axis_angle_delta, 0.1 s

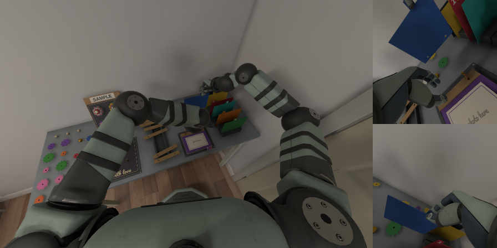R 614 -141 199, 8 28 -96, 100 -1 9, 0, tips 13 32 104, 14 42 105, 6 38 53, -8 36 47. L 490 -64 65, -2 -3 -100, -97 -25 3, 28, tips 12 -19 105, 20 -59 106, 5 -60 106, -9 -34 53. Base. Head -6 57. Camera 126 -9 685, 53 -5 -84, -10 -99 0

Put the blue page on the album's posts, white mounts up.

right position: -3.5 0.4 -0.7; rotation: 0.22 -0.97 0.00 8.9; gripper: 0.0; thumb: 0.2 1.2 -0.4; index: 0.2 -1.0 -0.4; middle: 0.0 0.0 0.0; ring: 0.0 0.0 0.0
left position: 0.2 4.8 1.7; rotation: 0.40 0.06 0.92 1.7; gripper: 2.9; thumb: 0.0 0.0 -0.1; index: 0.0 -0.1 0.0; middle: 0.0 -0.1 0.0; ring: 0.0 0.0 0.1
base: 0.0 0.0 0.0
